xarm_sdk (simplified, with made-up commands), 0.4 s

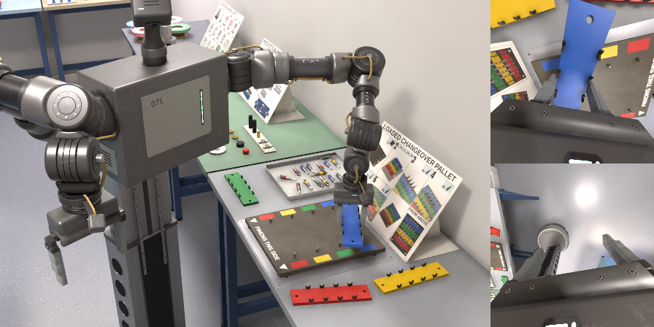R 452 -445 462, 0 0 -100, 0 -100 0, 110. L 428 382 126, 0 0 -100, -77 -64 0, 55. Base. Camera 1224 -798 1107, -63 60 -49, 69 72 -1
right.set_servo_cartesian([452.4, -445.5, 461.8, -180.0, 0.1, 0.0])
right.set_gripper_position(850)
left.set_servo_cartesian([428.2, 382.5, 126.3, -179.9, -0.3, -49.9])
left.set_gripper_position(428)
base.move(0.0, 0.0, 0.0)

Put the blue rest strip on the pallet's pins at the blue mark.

right.set_servo_cartesian([452.0, -445.8, 461.9, -180.0, 0.0, 0.0])
left.set_servo_cartesian([355.1, 469.7, 125.8, -179.8, 0.3, -26.4])
left.set_gripper_position(355)
